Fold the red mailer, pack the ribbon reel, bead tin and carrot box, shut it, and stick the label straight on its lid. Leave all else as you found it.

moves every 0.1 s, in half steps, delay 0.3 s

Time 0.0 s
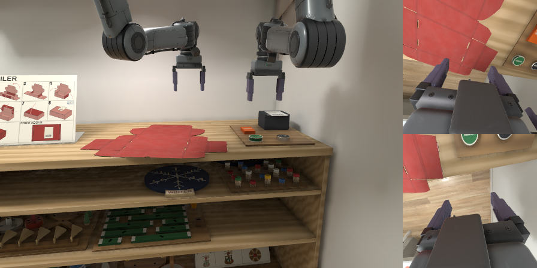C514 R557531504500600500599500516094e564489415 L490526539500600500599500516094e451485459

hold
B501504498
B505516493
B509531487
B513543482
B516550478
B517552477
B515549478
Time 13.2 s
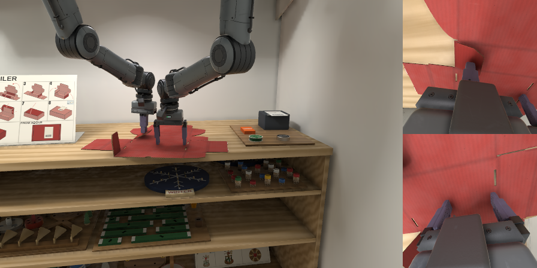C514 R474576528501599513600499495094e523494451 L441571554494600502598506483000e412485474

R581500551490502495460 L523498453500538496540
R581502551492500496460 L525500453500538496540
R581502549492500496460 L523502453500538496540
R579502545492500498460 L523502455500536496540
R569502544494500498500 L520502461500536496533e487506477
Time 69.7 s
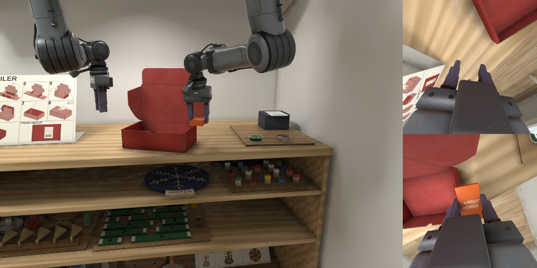C514 R497554522504599517598500479049e545491439 L408544526500600500552500415045e414493442

R435538518
R461562510e498490558
R486578505e507488551
R500574502e504492532
R500560498500500500515
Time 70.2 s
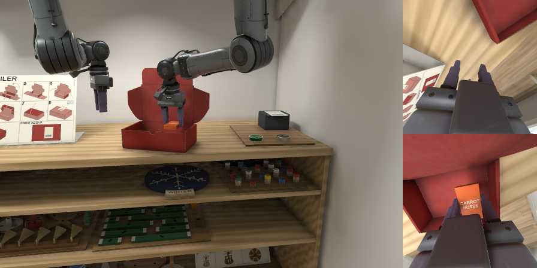C514 R475561528504599517597500477049e536492457 L408544526500600500552500415045e414493442

R500538500
R500518500
R500506500 L500500500
hold
R500500500
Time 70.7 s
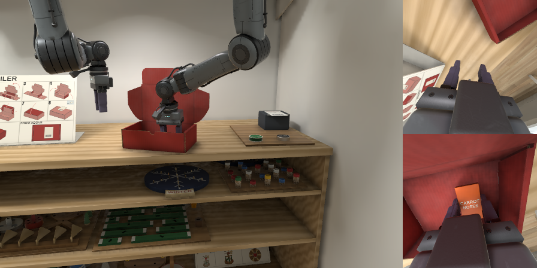C514 R474576528504599517597499477054e536490467 L408544526500600500552500415045e414493442

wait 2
R500486500
R500468500
R502446500
R504426498500502500518
R514422495
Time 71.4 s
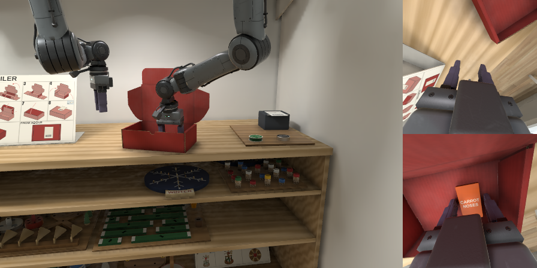C514 R474575528504599517597500477064e536490466 L408544526500600500552500415045e414493442

R533432490500500500500
R559452484
R582474477
R596488474
R602496472
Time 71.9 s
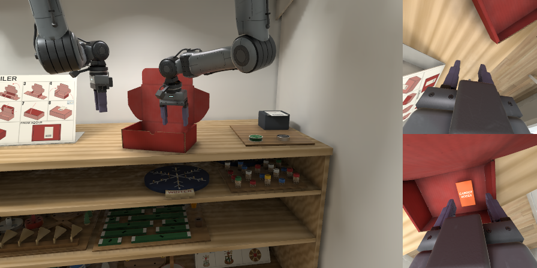C514 R479556527503598517597501477079e538492456 L408544526500600500552500415045e414493442

R602498470
R602498472e526488439
R599496482e513492455
R598496498
R595500518
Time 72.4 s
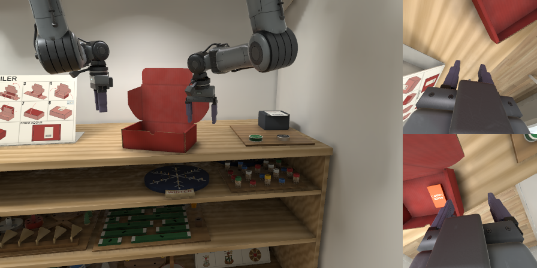C514 R506553519504598517597500477082e546491437 L408544526500600500552500415045e414493442

R590500536
R589498554
R586500560
R586500562e520498565
R584502559
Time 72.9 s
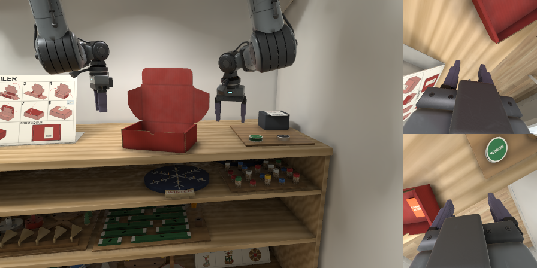C514 R532553523504598517597500477082e544491431 L408544526500600500552500415045e414493442

R573516553
R556536542
R537554524
R517564511
R506556502
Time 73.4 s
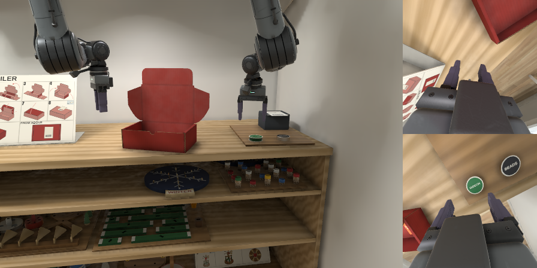C514 R554556539504599517597500477082e550490447 L408544526500600500552500415045e414493442

R500538500
R500518500
R498506498
hold
hold
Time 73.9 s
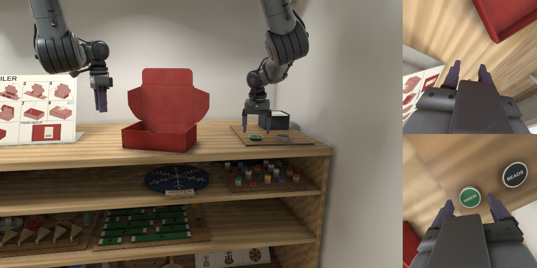C514 R558569542504599517597500477082e558487451 L408544526500600500552500415045e414493442

R500514500
R500528500500500500470
R498530500
R500524500
R500514502
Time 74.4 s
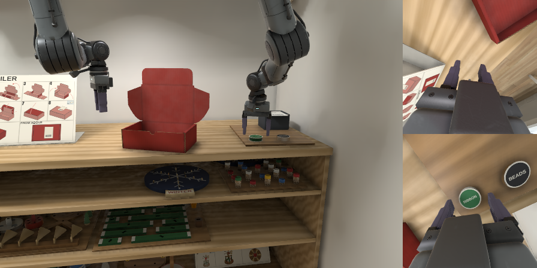C514 R558571541504599517597500477082e558487451 L408544526500600500552500415045e414493442

hold
hold
hold
hold
hold
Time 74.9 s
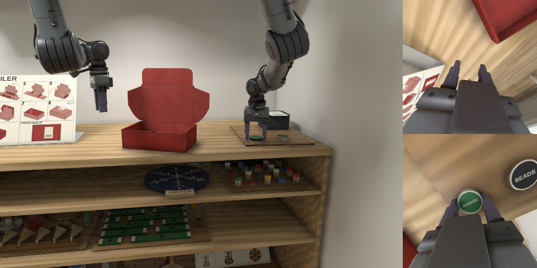C514 R558576541504598517597500477055e558487452 L408544526500600500552500415045e414493442

R500500500500500500496
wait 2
R500484500
R500464500
R500438500
R496420498
R485420489
R471432478
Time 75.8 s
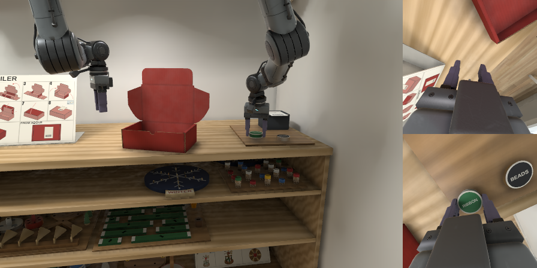C514 R558570541504598517597500477055e558487451 L408544526500600500552500415045e414493442

R450458463
R429482449
R418496441
R414500438
R414500440e500496444
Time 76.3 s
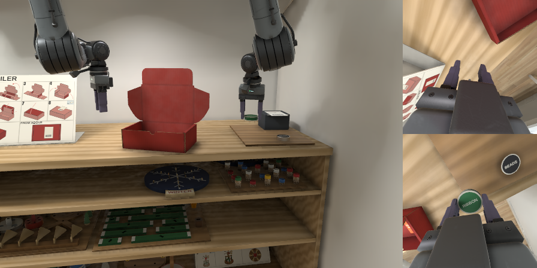C514 R549553535504598517597500477055e548491446 L408544526500600500552500415045e414493442

R411500444
R412502458
R409504478
R406502504
R404502526
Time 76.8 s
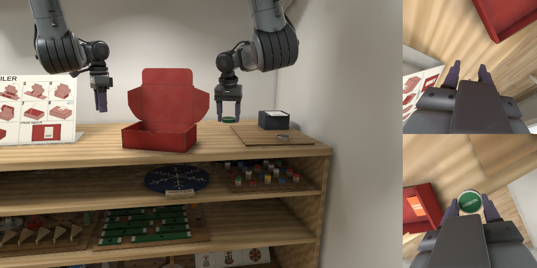C514 R525553519504598517597500477055e545491431 L408544526500600500552500415045e414493442

R402502536
R401502538
R401502538
R401502538
R401502538
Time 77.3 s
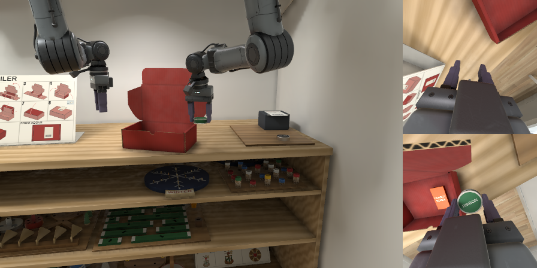C514 R499553523504598517597500477055e544492440 L408544526500600500552500415045e414493442

R401502538
R401502538
R403506538
R418520533e448480567
R436536524e458478559
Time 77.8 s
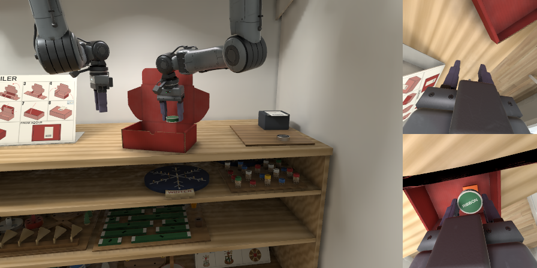C514 R472554534504598517597500477055e532492460 L408544526500600500552500415045e414493442

R463560514
R484578505
R496574500
R500560500500500502515
R500538500
